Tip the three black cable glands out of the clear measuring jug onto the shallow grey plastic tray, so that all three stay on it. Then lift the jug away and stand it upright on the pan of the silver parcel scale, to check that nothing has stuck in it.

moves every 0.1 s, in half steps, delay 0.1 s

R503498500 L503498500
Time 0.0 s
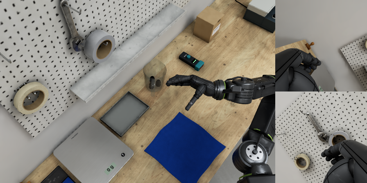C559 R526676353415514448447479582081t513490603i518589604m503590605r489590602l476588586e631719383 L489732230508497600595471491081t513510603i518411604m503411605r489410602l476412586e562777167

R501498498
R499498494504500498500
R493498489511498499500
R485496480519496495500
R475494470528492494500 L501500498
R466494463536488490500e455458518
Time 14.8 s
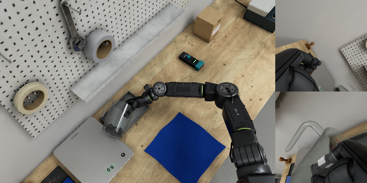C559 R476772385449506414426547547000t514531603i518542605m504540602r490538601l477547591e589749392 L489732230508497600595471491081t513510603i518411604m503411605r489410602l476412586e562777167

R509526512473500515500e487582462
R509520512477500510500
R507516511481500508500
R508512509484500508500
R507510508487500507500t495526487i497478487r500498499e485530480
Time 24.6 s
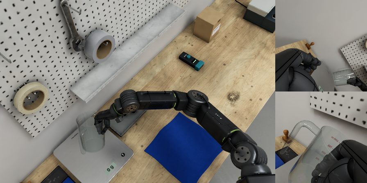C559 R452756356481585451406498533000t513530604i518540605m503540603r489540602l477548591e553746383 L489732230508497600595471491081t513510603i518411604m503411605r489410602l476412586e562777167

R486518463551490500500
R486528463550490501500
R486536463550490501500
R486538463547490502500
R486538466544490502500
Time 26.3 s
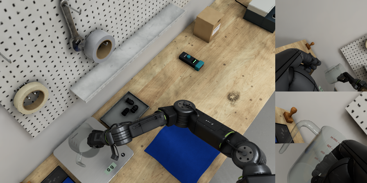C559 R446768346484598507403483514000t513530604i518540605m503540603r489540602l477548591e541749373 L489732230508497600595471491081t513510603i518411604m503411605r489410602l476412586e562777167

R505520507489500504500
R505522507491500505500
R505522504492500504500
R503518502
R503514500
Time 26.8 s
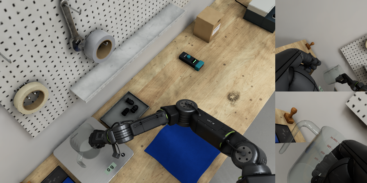C559 R446773347481598501403481515000t513530604i518540605m503540603r489540602l477548591e544751375 L489732230508497600595471491081t513510603i518411604m503411605r489410602l476412586e562777167

R503508500
hold
hold
hold
hold
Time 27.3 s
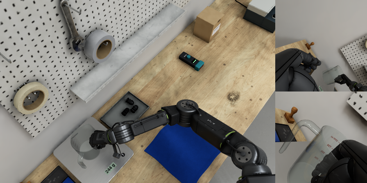C559 R446774347481598499403481516000t513530604i518540605m503540603r489540602l477548591e545752375 L489732230508497600595471491081t513510603i518411604m503411605r489410602l476412586e562777167

Rt499514495i499489494r501498499
Rt500499500i500499500m500499500r500499500
Ri500501500m500501500r500501500l500501500
Rt500498500i502501500m500502500r500502500l500502500
Rt500498500i501504501m500503500r500503500l500503500
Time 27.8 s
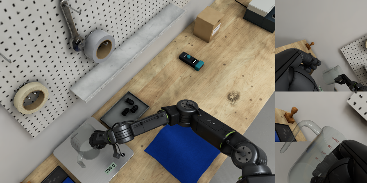C559 R446774347481598499403481516000t513528604i517542605m503540603r489541603l477548591e545752375 L489732230508497600595471491081t513510603i518411604m503411605r489410602l476412586e562777167

Rt500498500i501504500m500504500r500503500l500504500
Rt499493500i501515499m500511501r500514501l500509500
Rt499490500i501521497m500512501r500517501l499511501
Rt499493500i500517498m500513502r500513499l500508501
Rt500498500i499509500r500507499
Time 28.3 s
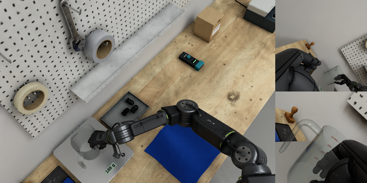C559 R446775347481598499403481516016t513522604i518551605m503550603r489553604l477557591e545752375 L489732230508497600595471491081t513510603i518411604m503411605r489410602l476412586e562777167

Ri499501501m500505501r500502499
Ri500498501
R501492498t500499501i500500501m500503501r500502500l500502500
R503482500
R503464500t500495500i500505500m500505500r500505500l500506500
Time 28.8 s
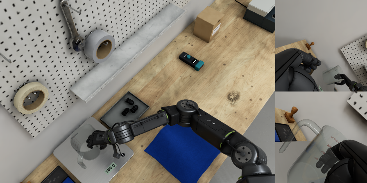C559 R446775347481598499403481516027t513519604i518559605m503559605r489560602l477561592e545752375 L489732230508497600595471491081t513510603i518411604m503411605r489410602l476412586e562777167

R503446500
R503426500i500504500m500504500r500504500e484470500
R503412500t500497500i500503500m500504500r500503500l500503500e482460501
R510402497t500496500i500504500m500504500r500504500l500503500e487446507
R525402494i500503500e498440516
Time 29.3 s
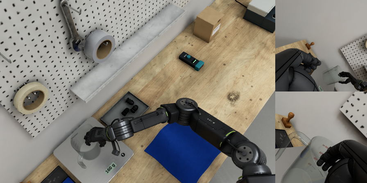C559 R446764347481598499403481516038t512514604i518565605m503565605r489565602l477567592e543747376 L489732230508497600595471491081t513510603i518411604m503411605r489410602l476412586e562777167

R543410491e510432526
R563422488e528436535
R571438487e537442537
R570454486e538452532
R554470489e530466524
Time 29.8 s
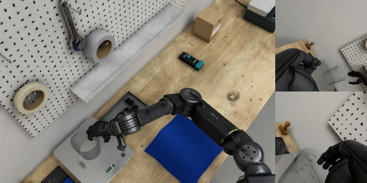C559 R454747345480598500403480516044t512511604i518567605m503568605r489568602l477569592e545735381 L489732230508497600595471491081t513510603i518411604m503411605r489410602l476412586e563777167

R535484492e517480514
hold
R507496498
hold
hold
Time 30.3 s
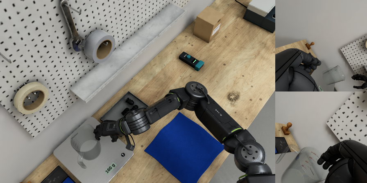C559 R461744344481598499403481516044t512511604i518567605m503568605r489568602l477569592e549730384 L489732230508497600595471491081t513510603i518411604m503411605r489410602l476412586e563777167

hold
hold
hold
hold
hold
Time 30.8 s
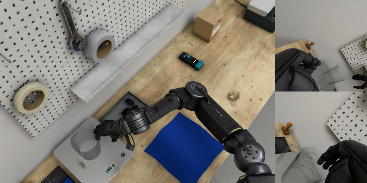C559 R461744344481598499403481516044t512511604i518567605m503568605r489568602l477569592e549730384 L489732230508497600595471491081t513510603i518411604m503411605r489410602l476412586e563777167

hold
hold
hold
hold
hold
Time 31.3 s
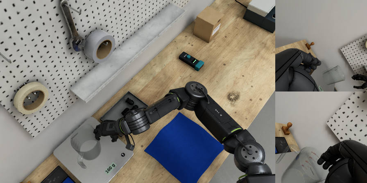C559 R461744344481598499403481516044t512511604i518567605m503568605r489568602l477569592e549730384 L489732230508497600595471491081t513510603i518411604m503411605r489410602l476412586e563777167

done
